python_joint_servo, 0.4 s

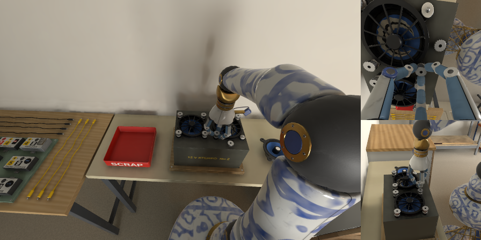R joints 8 4 12 113 -1 63 -151, 426 25 213, 0 0 -100, -91 41 0, 19, tips 0 -17 147, 16 9 146, -15 9 146. Torso joints 486. Base. Camera 20 155 711, 69 4 -73, 5 -100 0
arm.servo_j([0.133, 0.077, 0.212, 1.968, -0.018, 1.095, -2.628])
arm.gripper.move(0.019)
arm.move_thumb(0.000, -0.017, 0.147)
arm.move_index(0.016, 0.009, 0.146)
arm.move_middle(-0.015, 0.009, 0.146)
torso.move(0.486)
base.move(0.000, 0.000, 0.000)

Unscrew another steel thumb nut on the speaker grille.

arm.servo_j([0.118, 0.076, 0.197, 1.964, -0.018, 1.101, -2.341])
arm.gripper.move(0.024)
arm.move_thumb(0.000, -0.019, 0.147)
arm.move_index(0.018, 0.010, 0.146)
arm.move_middle(-0.018, 0.011, 0.146)
